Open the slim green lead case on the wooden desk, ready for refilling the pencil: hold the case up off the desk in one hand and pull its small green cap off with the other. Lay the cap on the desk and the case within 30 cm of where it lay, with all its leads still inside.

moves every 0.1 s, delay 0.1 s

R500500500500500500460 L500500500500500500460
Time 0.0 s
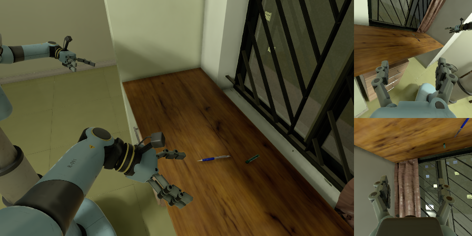C540 R500619333583555504498496600104e447554258 L382636511586519453460466415104e301599470

R502498502502502500460 L503497499500500500460
R506495505505506501460 L509492498499499501460
R512490509509511503460 L517486497498498502460
R518487514513515504460 L524481495497498503460
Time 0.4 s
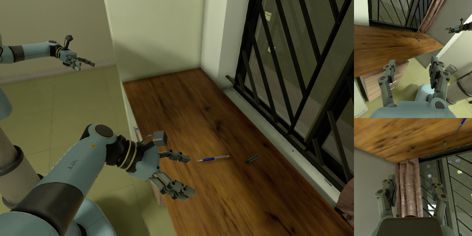C540 R502618334583556502503492600073e444559258 L384634511586519453461465415073e301599470

R523484518516519505500 L529478495496498503464
R525482521519522506500 L532475494496497503500
R526480522520523506500 L534474494496497504500
R526480523521523506500 L534473493496497504500
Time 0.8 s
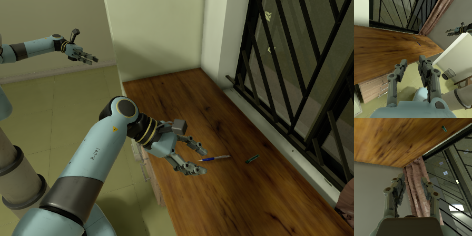C540 R510613340578562495527474593040e440581268 L395626509587521455465460415030e302600469

R526481523521524506500 L535473494495497504500
R527480524521524506500 L534473493495497504500
R527480524521524506500 L534473494496497504500
R527479524521524506500 L534473493496497503500
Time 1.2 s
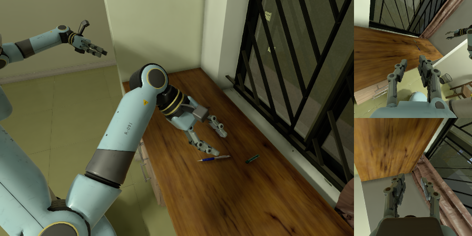C540 R520606350569572490557454568040e446596291 L409616506587523457472453417030e309602468

R527479524521525506500 L535473493496497503500
R527479524521525506500 L535473493495497504500
R527480524521525506500 L534473493495497504500
R527480524521524506500 L534472493496497504500
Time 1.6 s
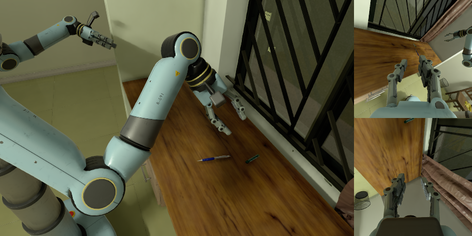C540 R531598360558581490579446529040e457596314 L423605504588526459478446418030e319603468

R527479524521524506500 L534472493496497504500
R527479524521524507500 L535472493496497504500
R527480525522525507500 L535473492495497504500
R527480525522525506500 L535473492496497504500
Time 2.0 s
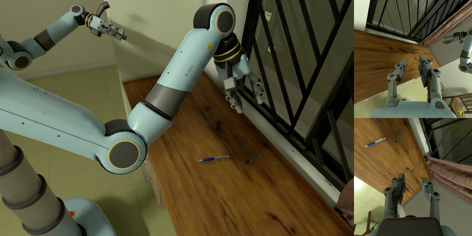C540 R543589371546589497587455480040e467587331 L438593501588529462486440421030e333602468

R527479525521524506500 L535472492496497504500
R527479524521524506500 L535472493496497504500
R528479525521524506500 L535472493496496504500
R529479525521525506500 L535473493496496504500
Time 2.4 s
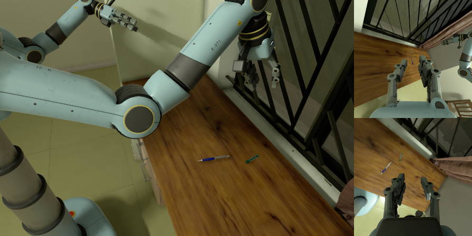C540 R554581382538592509577474441040e474573342 L453582498588532464493435425030e348597467

R530478525520523505500 L534472492496497504500
R530477526517519504500 L534472492495497504500
R527480523512513502500 L533473493496497504500
R522483518506507500500 L531476494496497504500
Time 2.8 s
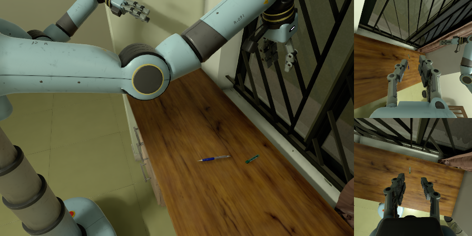C540 R564574391535592520559495419040e479555351 L465573495587534466499430428030e363589466

R516489512502503499500 L524480495497497503500
R511492507501501499500 L517486496
R506496503 L509492498499499501500
hold
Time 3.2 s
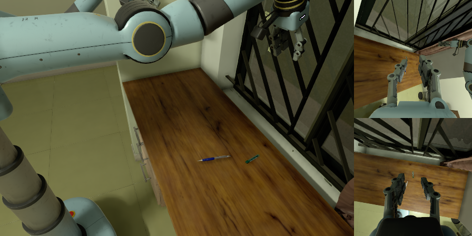C540 R571568398535591523553501415040e480538356 L476564493587537467505427432030e373581465

hold
L499500500
hold
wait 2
L499499499
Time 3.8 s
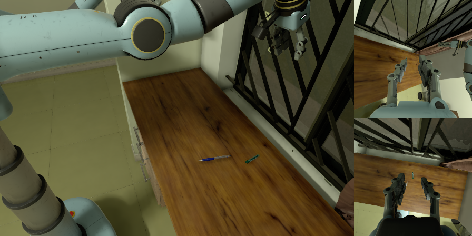C540 R572568398536591523553500415040e480536357 L477564493587537467505427432030e374580465

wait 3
R499500499 L499500500
R499503499e500505500 L499503500e500504500
R499507500e500508500 L499506500e500508500
R500510500e500511500 L500511500e500512500
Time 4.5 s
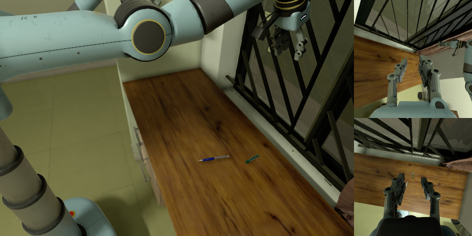C540 R572568398536591523553500415040e480537356 L476564493587537467505427432030e374581465

R500513500e500515500 L500513500e500515500
R500517499e501519500 L500517500e500519500
R499520500e501524500 L499520499e500522500
R499523500e501527500 L500523500e500524500
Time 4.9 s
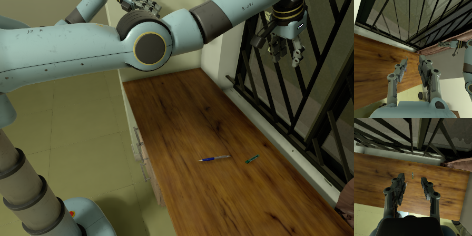C540 R572574398536591523553500415040e480543357 L476570493587537467505427432030e374586465

R499526500e501529500 L500526500e499526499
R500528499e501530500 L500528500e499527499
R500525500e501529500 L499526499e499527499
R500524500e501528500 L499524499e500526500
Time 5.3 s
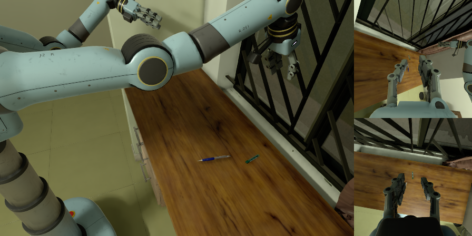C540 R572585398536591522553500415040e481555357 L477580493587537467505427432030e374596465

R499523500e501527501 L499522500e501525500
R499522499e501527500 L500522500e501524501
R499522500e501526500 L500521500e501524501
R500521500e502525501 L499521500e501524501
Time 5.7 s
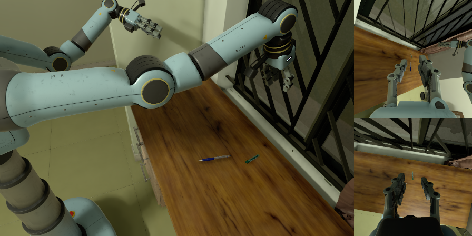C540 R572594398536591522553500415040e481566357 L476590493587537467505427432030e374607465

R500522500e502526501 L499522500e501525501
R500523499e502528500 L499523500e501526501
R499525499e502529500 L500524499e501526500
R499521499e502526501 L500521499e501524501
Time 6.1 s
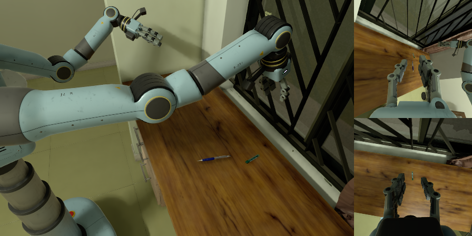C540 R572602398536591523553500415040e482577357 L476598493587537467505427432030e374616465

R499519500e502524501 L500520500e501523501
R500519500e502524501 L499520500e501523501
R500522500e502525501 L499522500e501524501
R500522499e502526501 L500521500e501524501
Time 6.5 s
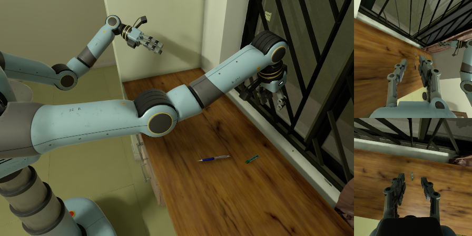C540 R572612398536591523553500415040e483588357 L476608493587537467505427432030e375626465

R499522499e502527501 L500521500e501524501
R499521500e502526501 L499521500e501524501
R499519500500500500500e502524501 L499519500e501524501
R500519500e503524501 L500519500e502524501
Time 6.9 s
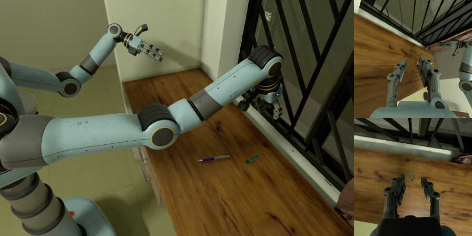C540 R572621398536591522553500415040e483598357 L477617493587537467505427432030e375636466

R500521500e503527501 L500521500e502525501
R499523500e503528501 L500523499e502526501
R499522500e503528501 L500521500e502525501
R500522500e503527501 L499521500e502525501
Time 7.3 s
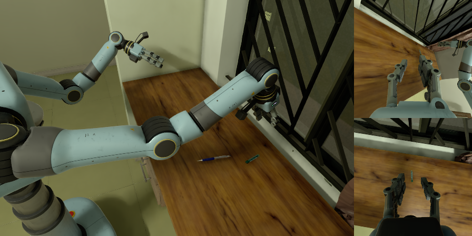C540 R572630398536591522553500415040e485609357 L477626493587537467505427432030e375645466

R500522500e503527501 L499521500e502525501
R499521500e503527501 L499521500e502525501
R499520499e503527500 L500521499e502525501
R500520499e504526500 L500520499e502525501
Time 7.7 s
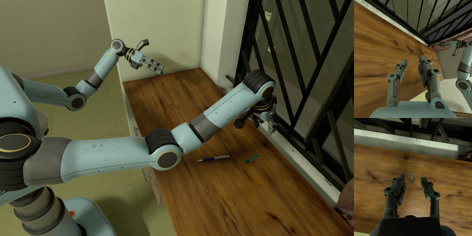C540 R572639398536591522553500415040e486620357 L477634493587537467505427432030e376655467

R500521499e504526501 L500521499e502525502
R500520500e504526501 L500520500e502525502
R499522500e504528501 L499523500e502526502
R499521500e504527501 L499521500e502526502
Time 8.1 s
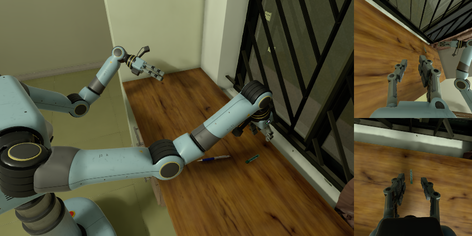C540 R572647398536591522553500415040e487631357 L477643493587537467505427432030e377665467

R499521500e504527501 L499520500e502526502
R500520500e504527501 L500520500e503525502
R500521500e504527500 L500521500e503526502
R500521500e504528500 L500521500e503526502
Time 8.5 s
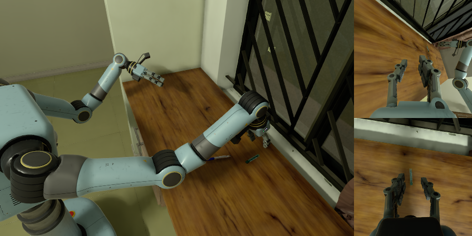C540 R572656398536591522553500415040e489642357 L476651493587537467505427432030e378676468

R499520499e504527500 L499520499e503526502
R499518499e505526500 L499518499e503525502
R499515499e505524501 L499516499e504524503
R499512500e505520501 L499512500e504520504
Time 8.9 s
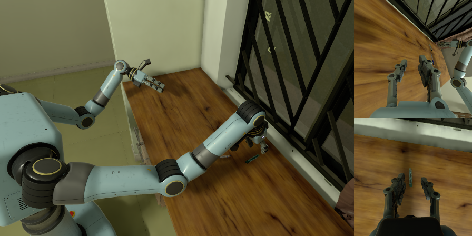C540 R572663398536591522553500415040e490653357 L476659493587537467505427432030e379686469

R499509500e503515501 L500508500e503514503
Re502508500 L500503500e502507501
L499501499
hold
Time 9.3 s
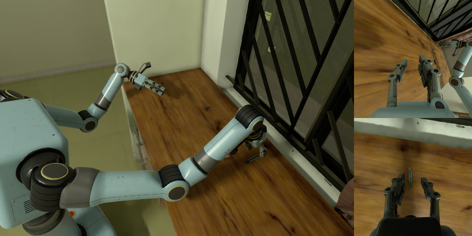C540 R572668398536591522553500415040e492660357 L477663493587537467505427432030e380692470

hold
hold
hold
hold
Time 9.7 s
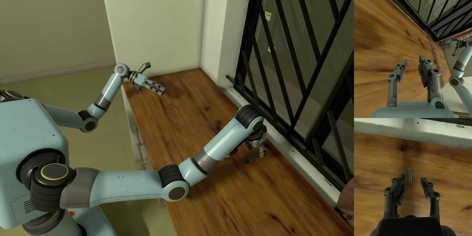C540 R572668398536591522553500415040e492660357 L476663493587537467505427432030e380692470

R502504502499500502490
R504508506498500504500
R506513509496500506500
R507514510495500507500
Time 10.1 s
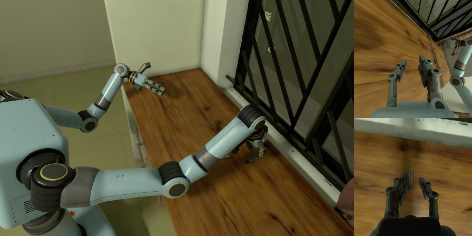C540 R573670400532592521553501415030e492658359 L476664493587537467505427432030e380692470

R506515510495500508500
R505513508495500507500
R503511505496501505500
R501507502497501503500
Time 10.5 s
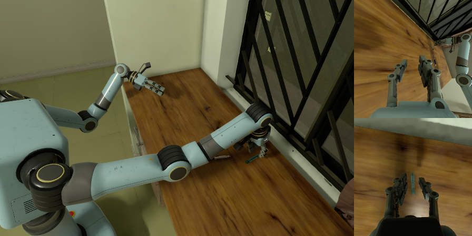C540 R576676403522597514553500415030e492646366 L476664493587537467505427432030e380692470

R500505500499500502500
R500503500
R500502500500500500500
hold
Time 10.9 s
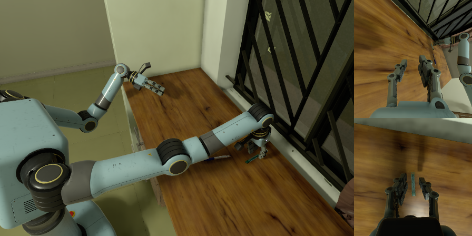C540 R576678403520597512553500415030e492640367 L476664493587537467505427432030e380692470

hold
hold
hold
R500500500500500500489
R500501500
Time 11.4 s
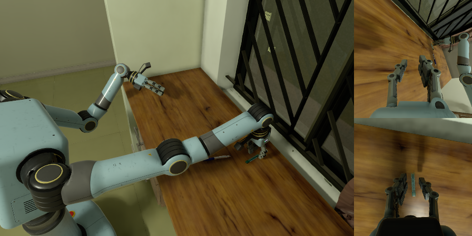C540 R576678403520597512553500415030e492640368 L476664493587537467505427432030e380692470

R500502500
R500504500
R500504500
R500505500
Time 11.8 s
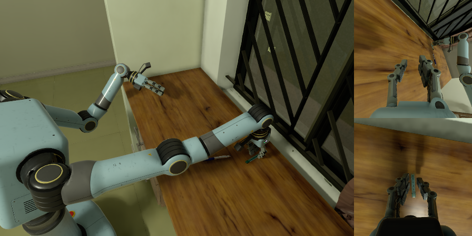C540 R576679404520597512553500415019e492640368 L476664493587537467505427432030e380692470

R500505500
R500505500
R500505500
R499505500
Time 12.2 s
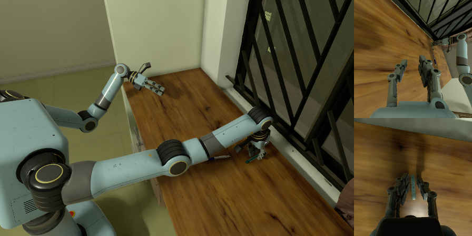C540 R576682404520597512553500415019e492641368 L476664493587537467505427432030e380692470

R499506499
R500499499
R500499499
hold
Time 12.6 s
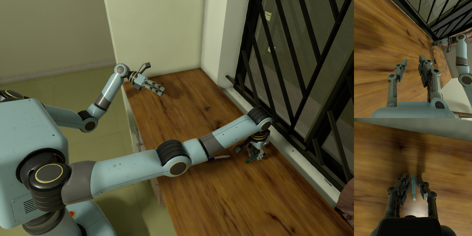C540 R576682404520597512553500415019e492642368 L476664493587537467505427432030e380692470

hold
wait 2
R499500499500499500481
hold
R500500499
